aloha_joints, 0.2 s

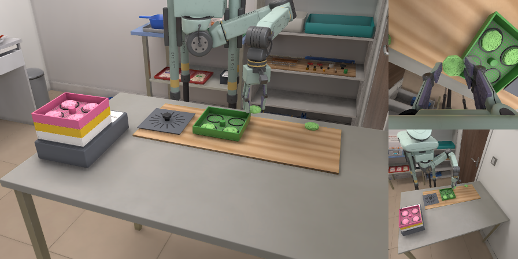R joints -105 109 83 124 71 85 -39, 522 250 91, 0 1 -100, 33 -94 -1, 49. Torso joints 618. Base. Camera 1719 247 656, -86 -16 -49, -17 99 -2
[-1.833, 1.895, 1.448, 2.169, 1.243, 1.491, -0.679, 0.41, 0.618, 0.000, 0.000, 0.000]

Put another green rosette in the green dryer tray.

[-1.796, 1.899, 1.431, 2.262, 1.228, 1.464, -0.957, 0.40, 0.618, 0.000, 0.000, 0.000]
